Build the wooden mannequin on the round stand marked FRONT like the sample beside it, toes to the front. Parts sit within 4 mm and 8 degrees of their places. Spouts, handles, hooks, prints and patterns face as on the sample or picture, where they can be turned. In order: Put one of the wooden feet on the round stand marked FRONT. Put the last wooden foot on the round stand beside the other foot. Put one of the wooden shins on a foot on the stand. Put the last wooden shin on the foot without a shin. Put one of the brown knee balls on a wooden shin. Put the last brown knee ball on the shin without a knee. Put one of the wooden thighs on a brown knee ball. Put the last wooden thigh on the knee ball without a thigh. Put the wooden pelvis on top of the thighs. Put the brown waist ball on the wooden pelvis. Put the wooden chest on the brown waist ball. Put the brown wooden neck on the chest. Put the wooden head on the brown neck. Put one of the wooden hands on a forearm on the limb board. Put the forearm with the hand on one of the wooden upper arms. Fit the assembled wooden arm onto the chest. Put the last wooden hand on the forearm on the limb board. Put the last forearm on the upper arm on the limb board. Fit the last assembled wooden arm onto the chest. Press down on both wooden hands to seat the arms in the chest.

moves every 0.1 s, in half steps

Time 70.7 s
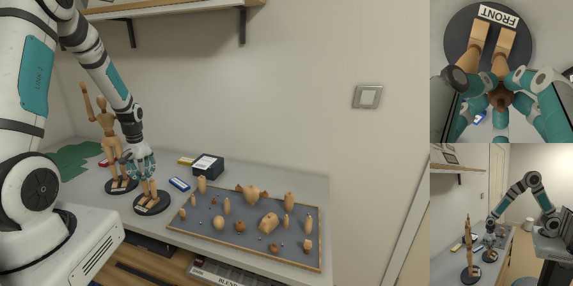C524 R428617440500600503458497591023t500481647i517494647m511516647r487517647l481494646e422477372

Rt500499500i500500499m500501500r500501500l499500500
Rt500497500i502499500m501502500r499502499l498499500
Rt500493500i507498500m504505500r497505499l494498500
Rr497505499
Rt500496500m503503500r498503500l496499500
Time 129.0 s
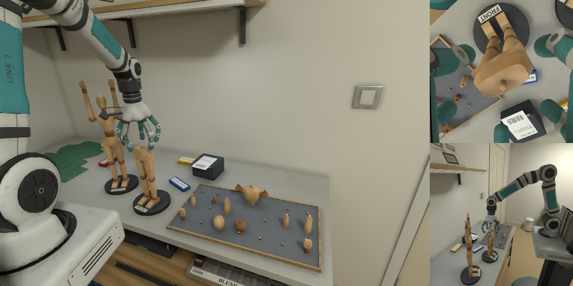C524 R433581438500600501541499591089t500448647i558481647m531542647r469543647l445482647e422466350

R503496497i497501500l503501500
Ri497501500l503501500
R501498498i497501500l503501500
R507498490t500503500m498497500r502497500
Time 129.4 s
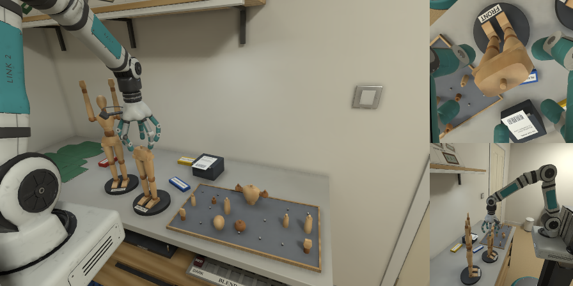C524 R433581437500600501541499591088t500448647i555482647m531542647r469543647l448483647e422466350

R521498478t500507500i495502500m496494500r504494500l505502500
R541498460500496500500t500510500i492503500m494491500r506492500l508502500
R557498445500492500500t500511500i490503500m493490500r507491500l510503500
R570498433500488500500t500512500i489504500m493490500r507490500l511504500
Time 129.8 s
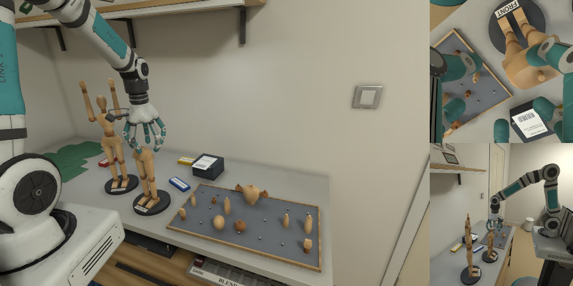C524 R443581429500600501537499593067t500459647i547485647m524533647r475534647l456486647e423465345

R575498427500484500500t500505500i489504500m496495500r506492500l512504500
R577500425500480500500t500505500i488504500m496495500r503496500l511504500
R578500424499478498500t500503500i493502500r502497500l505501500
R580508428499478498500i495501500l504501500
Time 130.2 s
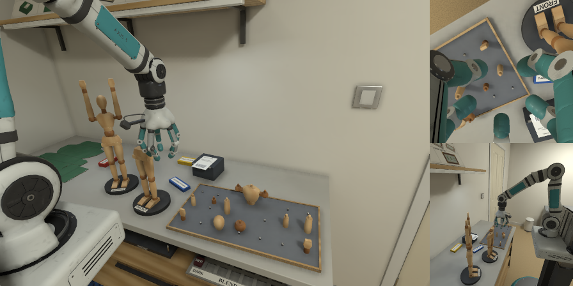C524 R459581413500600501523499597053t500466647i535489647m520528647r480528647l466489647e423463336

R584520435499476498500t500502499i497501499m498497499r502497499l503501499
R584534445498474499500t500501500i497501500m500500499r500499500l502501500
R584548458498474499500
R581562469499476498500m501501500
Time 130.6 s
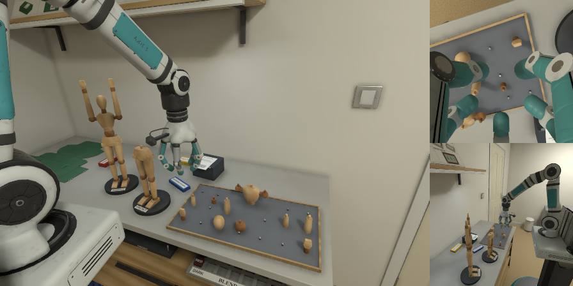C524 R477589403499600501504499600050t500467647i532489647m519527646r480527646l468490647e428464337

R578570480499476498500
R575576485499474498500
R574578490499474498500
R571578488499476498500
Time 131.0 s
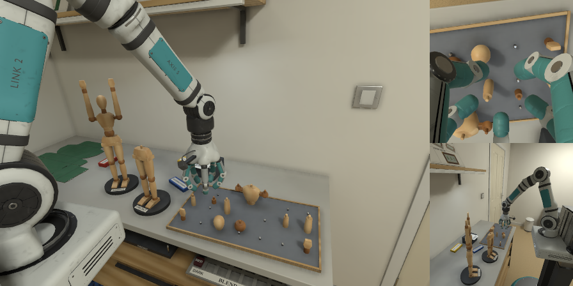C524 R493606400499600500486500599051t500467647i532490647m520527646r480527647l468490647e441469348

R572578490499476498500
R572578490499478498500
R571576488499480498500
R569572487501484498500
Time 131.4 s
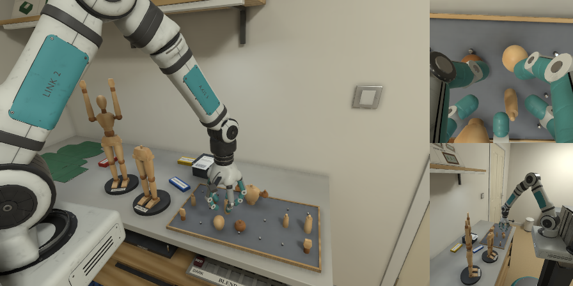C524 R508622398500600500470500596051t500467647i532490647m520527646r480527647l468490647e457478357

R563568489502486499500
R552556492500490500500
R536538494
R520520497
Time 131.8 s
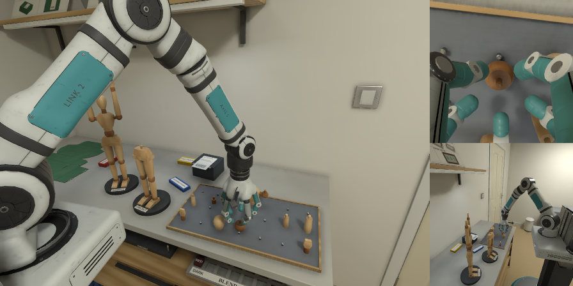C524 R518633396499600500465500594051t500467647i532490647m520527646r480527647l468490647e469488361

R505506496501500498500
R499500498
hold
hold
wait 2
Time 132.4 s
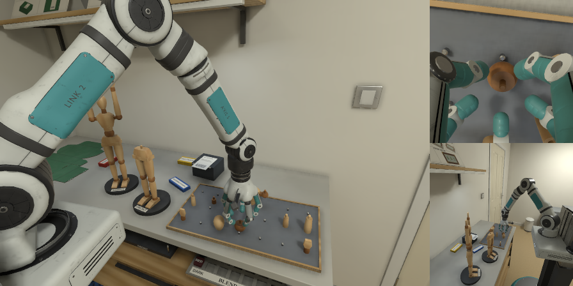C524 R519634396500600500465500594051t500467647i532490647m520527646r480527647l468490647e470489361

R496496499
hold
hold
hold
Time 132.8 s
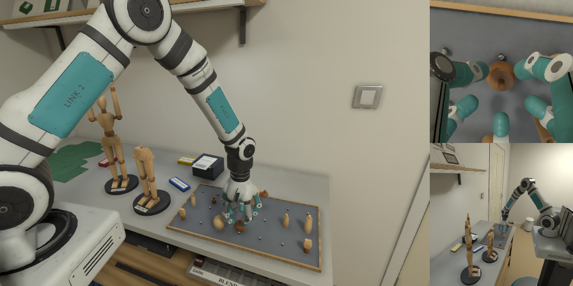C524 R518633396500600500465500594051t500467647i532490647m520527646r480527647l468490647e469489361

R498512501
R499524502
R499534502
R500536500
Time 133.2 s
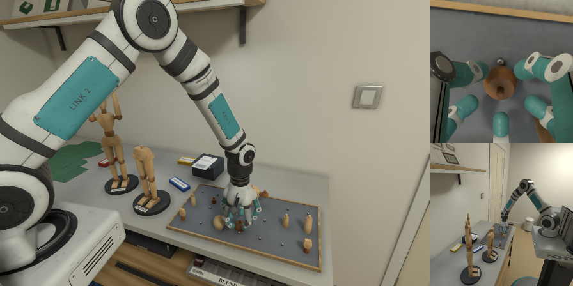C524 R518639397500600500465500594051t500467647i532490647m520527646r480527647l468490647e471492363

R499530498
R498520499
R498508499
hold
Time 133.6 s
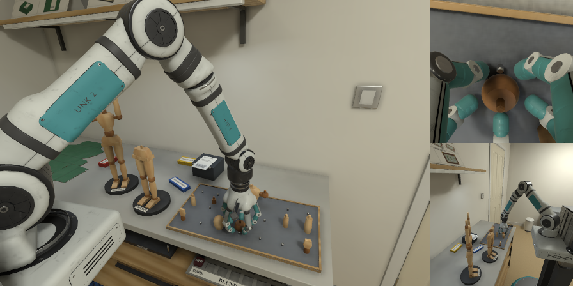C524 R518643397500600500465500594051t500467647i532490647m520527646r480527647l468490647e474495364

R499498498
hold
Rt500502500i498501500m499499500r501499500l502501500
Rt500505500i495502500m497497500r503496500l505502500
Rt500505500
Rt500505500i495502500m497496500r503496500l505501500
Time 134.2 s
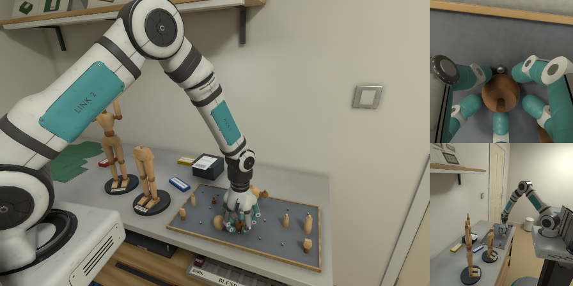C524 R518643397500600500465500594043t500472647i528491647m518525646r482524647l472491647e474495364

Rt500505500i495502500m498496500r503496500l505501500
Rt500505500i495501500m498496500r503496500l505501500
Rt500505500i494501500m497496500r503496500l505502500
Rt500501500i499500500m497496500r502498500l501500500
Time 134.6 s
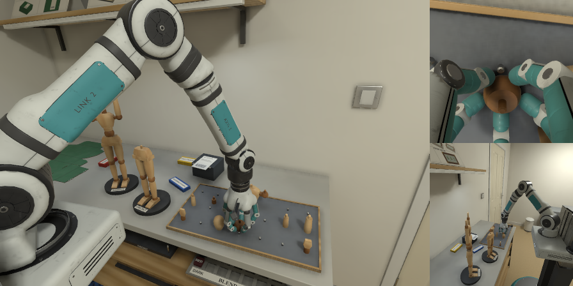C524 R518643397500600500465500594035t500476647i524492648m516522647r485521647l476492648e474495364

Rt500504498i493502497m496495498r504494497l507502497
Rt500509495i486505493m492490494r508489493l514504493
R498496499t500514493i481506489m489485490r511484490l519506489
R498482499
